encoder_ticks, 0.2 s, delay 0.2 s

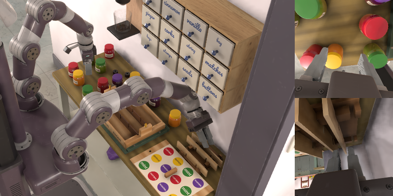R joints 4 45 29 50 127 -64 115, 577 -389 69, 0 -72 -69, 100 -1 1, 19. L joints 12 12 13 115 0 40 -32, 387 260 109, 0 0 -100, -35 -94 0, 65. Torso joints 547. Base. Camera -298 -1073 1357, 45 56 -70, 81 -59 4
2098,2564,2378,2621,3492,1321,3356,19,2188,2181,2194,3355,2045,2507,1680,65,547,0,0,2048

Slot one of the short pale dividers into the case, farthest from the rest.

2097,2584,2386,2615,3484,1333,3377,19,2188,2181,2194,3355,2045,2507,1680,65,547,0,0,2048
